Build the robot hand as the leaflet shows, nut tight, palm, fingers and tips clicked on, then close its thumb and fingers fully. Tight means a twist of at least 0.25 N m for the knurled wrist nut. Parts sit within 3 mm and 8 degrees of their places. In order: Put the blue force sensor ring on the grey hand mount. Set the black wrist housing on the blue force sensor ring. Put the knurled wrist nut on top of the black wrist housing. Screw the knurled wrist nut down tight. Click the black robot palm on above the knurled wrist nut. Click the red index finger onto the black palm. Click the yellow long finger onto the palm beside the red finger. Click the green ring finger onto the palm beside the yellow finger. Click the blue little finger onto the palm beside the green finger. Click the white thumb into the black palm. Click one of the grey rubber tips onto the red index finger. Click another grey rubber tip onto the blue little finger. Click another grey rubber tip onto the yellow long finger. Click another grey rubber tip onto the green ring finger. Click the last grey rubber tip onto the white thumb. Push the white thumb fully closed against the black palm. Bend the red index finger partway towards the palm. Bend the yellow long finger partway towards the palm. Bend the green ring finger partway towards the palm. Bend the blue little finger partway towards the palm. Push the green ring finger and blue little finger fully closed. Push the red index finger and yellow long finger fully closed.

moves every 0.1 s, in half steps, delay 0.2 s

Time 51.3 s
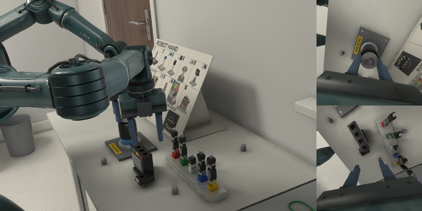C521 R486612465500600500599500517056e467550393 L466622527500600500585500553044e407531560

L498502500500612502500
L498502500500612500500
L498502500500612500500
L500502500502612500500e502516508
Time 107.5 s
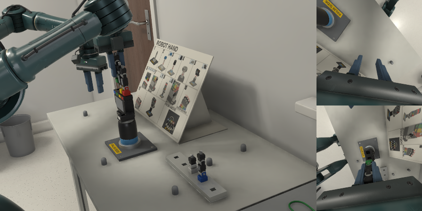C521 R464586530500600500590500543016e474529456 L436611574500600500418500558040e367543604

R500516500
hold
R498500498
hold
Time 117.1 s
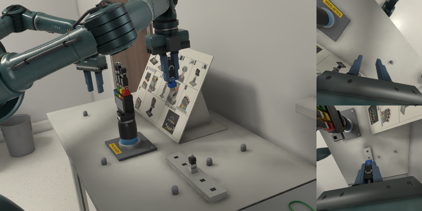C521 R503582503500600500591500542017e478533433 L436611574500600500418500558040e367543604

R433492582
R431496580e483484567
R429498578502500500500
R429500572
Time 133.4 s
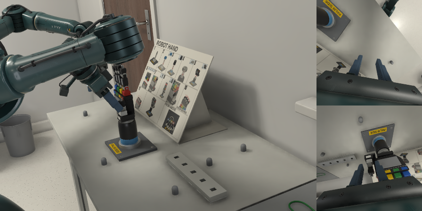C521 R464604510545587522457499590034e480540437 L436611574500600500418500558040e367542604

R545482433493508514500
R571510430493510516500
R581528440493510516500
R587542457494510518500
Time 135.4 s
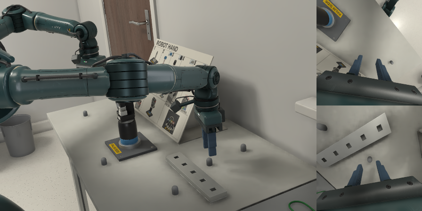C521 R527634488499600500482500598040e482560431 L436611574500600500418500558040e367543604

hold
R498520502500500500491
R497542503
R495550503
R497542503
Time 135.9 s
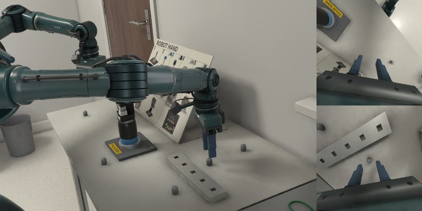C521 R526637488500600500482500598035e482560431 L436611574500600500418500558040e367543604

R498526502
hold
hold
R500498500500498500479
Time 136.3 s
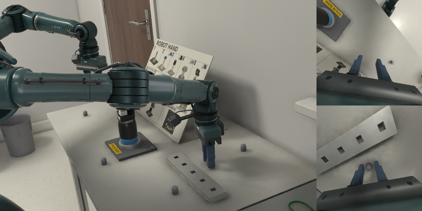C521 R526645489500600500483500598031e482565433 L436611574500600500418500558040e367543604

hold
hold
hold
hold
hold
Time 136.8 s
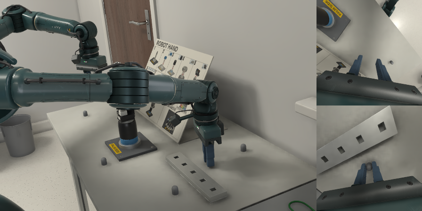C521 R526645489500600500482500598016e482564433 L436611574500600500418500558040e367543604

hold
R500500500500500500495
hold
R500498500
R500492500
R500466500
R500444500
R500456500
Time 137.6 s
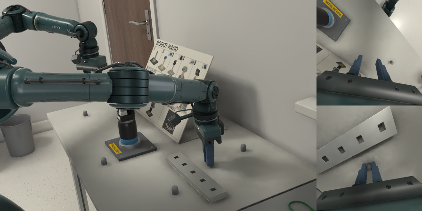C521 R526644489500600500482500598015e482564433 L436611574500600500418500558040e367543604

hold
hold
hold
R485476507500512500500
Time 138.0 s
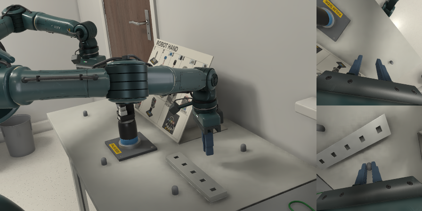C521 R526636489500600500482500598015e482560431 L436611574500600500418500558040e367543604

R471452516500524500500
R460434523500530500500
R454424526500534500500e499458494
R452420526500538500500e497456497
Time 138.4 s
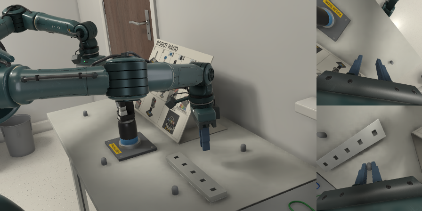C521 R523631491500600500490500600015e482558430 L436611574500600500418500558040e367543604

R450420527500538502500e496458499
R450422527500538502500
R451420529500538500500
R449420529500538500500
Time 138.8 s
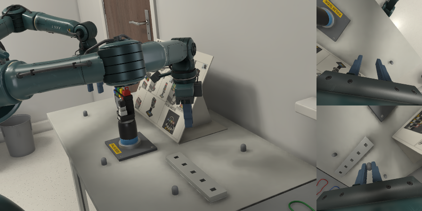C521 R512614496500600500517500598015e481549429 L436611574500600500418500558040e367543604

R450420527500536502500
R452420526502536502500
R451420529500538500500e489456517
R451422529500538500500e487450523
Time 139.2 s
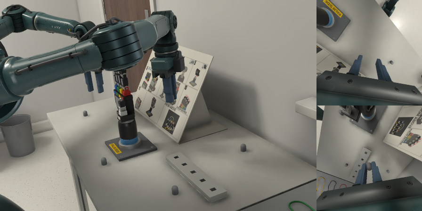C521 R503598501500600500541500591015e480541430 L436611574500600500418500558040e367543604

R449424529500538500500e487456523
R447430530500538502500e487462525
R445438530500538502500e485462528
R438452536500536500500
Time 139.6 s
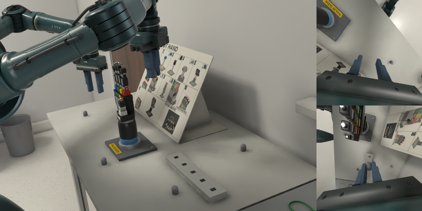C521 R490579508500600500567500574015e477531435 L436611574500600500418500558040e367543604

R433468539502534500500
R438484536502530500500
R449496527500524502500
R471500516500514502500
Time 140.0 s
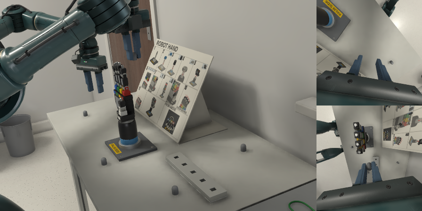C521 R477568516500600500585500553015e474524442 L436611574500600500418500558040e367543604

R489500506
hold
hold
hold
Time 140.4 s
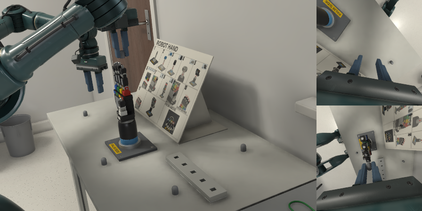C521 R470568520500600500591500542015e473522445 L436611574500600500418500558040e367543604

R498510500
R494518499
R494522499
R496522499
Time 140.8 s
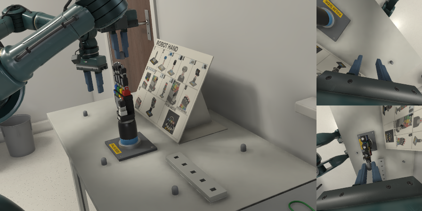C521 R469569520500600500590500543015e473522445 L436611574500600500418500558040e367543604

R500524500
R500528500
R500530500e502506500
R500536500
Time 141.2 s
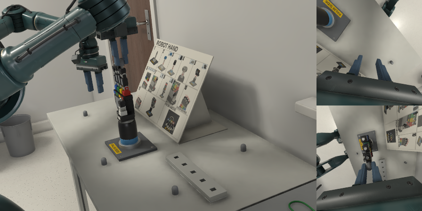C521 R469574520500600500590500543015e474524445 L436611574500600500418500558040e367543604

R502532500
hold
R500522498
hold
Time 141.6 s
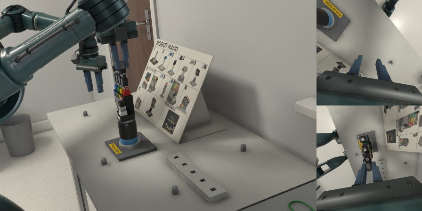C521 R469576520500600501591499542016e474524445 L435611574500600500418500558040e367543604

R500520498
R500510498
R500500498
R500498498
R500496500
hold
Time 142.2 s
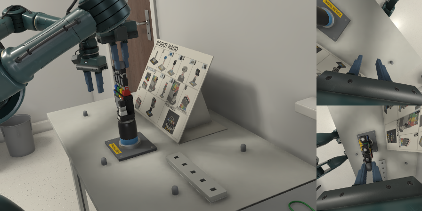C521 R469576520500600500590500543016e474525445 L436611574500600500418500558040e367543604

hold
R500500500500500500518
R500502498
hold
R500502500
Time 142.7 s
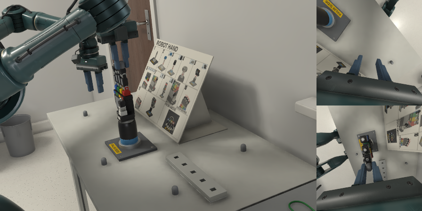C521 R469576520500600500590500543022e474525445 L436611574500600500418500558040e367543604

hold
hold
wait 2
R502476498 L488514519500496500500
R504454491500498500506 L474530540500490500500
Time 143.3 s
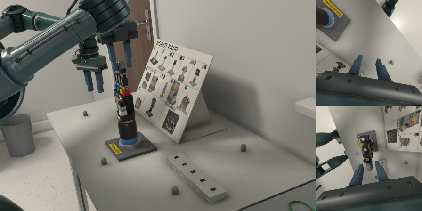C521 R469576519500600500590500543034e474525445 L436611574500600500418500558040e367543604

R513460467500492498500 L461544557500486500500
R525480435500488500500 L457550568500486500500
R529498414500486500500 L454554573500484500500
R524512409500484500500e502518412 L452554573500484500500
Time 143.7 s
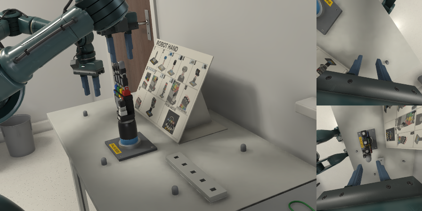C521 R471569514500600500589500546040e474523442 L429618584500600500414500551040e361546606

R511524408498482500500 L452554573500484500500
R499532408498482500500 L456552571502484500500
R488540413498482500500 L463542559502486500500
R480542416500482500500 L472530543500490500500e474506501
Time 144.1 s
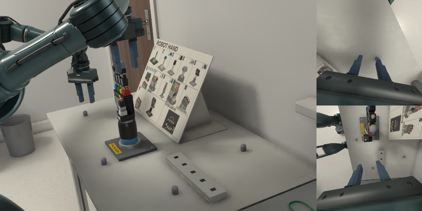C521 R475572494500600500582500557040e474527423 L419630600500600500409500541040e349552609

R477544419500482500500e477540419 L485516524
R476542423498484500500
R479534437498488500500
R484526454498492500500
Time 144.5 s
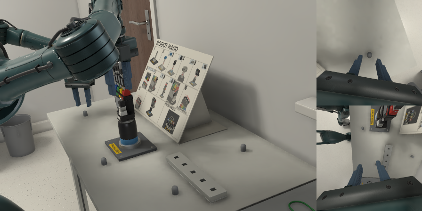C521 R471582476500600501574499567040e471537404 L414635608500600500406500535040e343554610

R493512477500494502500
R498504492
hold
hold
